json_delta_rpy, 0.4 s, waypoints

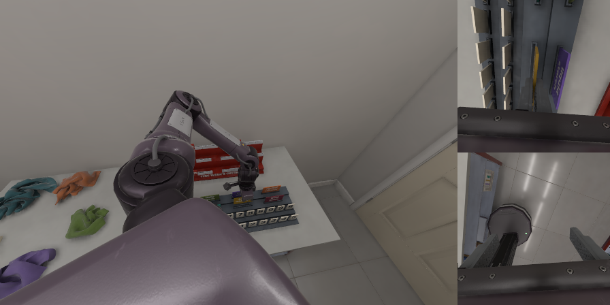R 399 -320 444, 0 0 -100, 0 -100 0, 110. L 359 331 126, 0 0 -100, 40 91 0, 3. Base. Head 57 46. Camera 100 67 840, 37 58 -73, 84 -55 0

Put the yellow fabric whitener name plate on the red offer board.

{"right": {"position": {"x": -0.2, "y": -0.2, "z": 0.5}, "rotation": {"roll": 0.0, "pitch": -0.1, "yaw": 0.0}}, "left": {"position": {"x": 10.5, "y": 52.8, "z": 60.0}, "rotation": {"roll": 0.0, "pitch": 0.1, "yaw": 0.0}, "grip": 0.00}, "base": {"forward": 0.0, "left": 0.0, "turn_left": -0.1}, "head": {"pan": -0.1, "tilt": 0.0}}
